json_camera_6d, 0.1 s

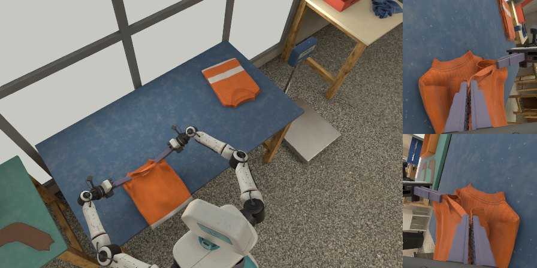R -247 151 1754, -75 64 17, 28 8 96, 5. L -397 245 1695, 65 -26 71, 50 -56 -66, 5. Base. Camera 1684, 3 -49 -87
{"right": {"position": [-0.247, 0.151, 1.754], "rotation": [-0.597, -0.767, 0.234, 0.276, 0.078, 0.958], "gripper": 0.005}, "left": {"position": [-0.397, 0.245, 1.695], "rotation": [-0.571, -0.787, 0.233, 0.497, -0.558, -0.665], "gripper": 0.005}, "base": [0.000, 0.000, 0.000]}

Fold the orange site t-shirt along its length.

{"right": {"position": [-0.251, 0.154, 1.767], "rotation": [-0.569, -0.770, 0.289, 0.324, 0.113, 0.939], "gripper": 0.000}, "left": {"position": [-0.400, 0.249, 1.709], "rotation": [-0.610, -0.746, 0.267, 0.473, -0.613, -0.633], "gripper": 0.001}, "base": [0.000, 0.000, 0.000]}
